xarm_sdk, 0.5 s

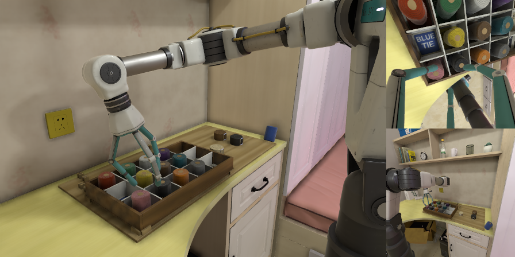R 492 -87 121, -26 -14 -96, -88 -37 29, 72, tips 0 -42 199, 36 21 199, -37 21 199. Base. Camera 199 515 494, 26 -91 -34, -96 -28 0
arm.set_servo_cartesian([491.8, -87.4, 120.7, 163.0, -1.5, -66.9])
arm.set_gripper_position(348)
arm.move_thumb(0.0, -42.3, 199.2)
arm.move_index(36.5, 21.0, 199.5)
arm.move_middle(-36.8, 21.1, 199.4)
base.move(0.0, 0.0, 0.0)

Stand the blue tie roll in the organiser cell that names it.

arm.set_servo_cartesian([434.4, -213.9, 124.8, 162.4, -3.2, -60.2])
arm.set_gripper_position(353)
arm.move_thumb(0.0, -42.6, 199.2)
arm.move_index(37.0, 21.2, 199.5)
arm.move_middle(-37.4, 21.5, 199.4)
base.move(-0.2, -0.1, 0.0)
